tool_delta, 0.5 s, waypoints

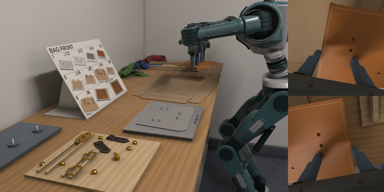R 377 273 1757, -2 100 -9, 31 9 94, 68. L 298 274 1584, 4 100 8, 49 -10 87, 68. Base. Camera 371, 0 28 96, 100 1 0

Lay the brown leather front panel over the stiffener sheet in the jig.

R500494499503500499498 L500505499497500500498 B496576506
